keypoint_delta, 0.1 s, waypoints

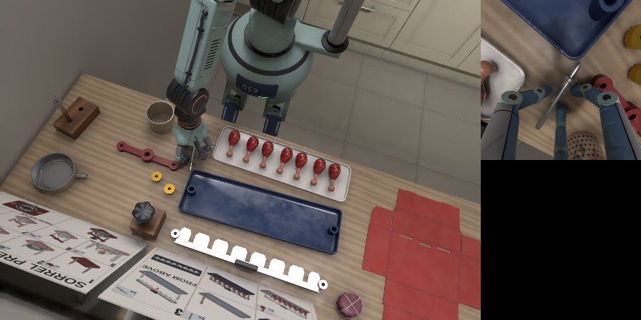R -66 895 478, 0 100 -4, -100 0 10, 35, tips 0 -26 146, 22 13 146, -22 13 146. Base. Camera 910, 8 89 45, 100 -9 0

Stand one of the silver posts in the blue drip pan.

R500500500490501500512501498t500508500i493496500m506496501 B500500500
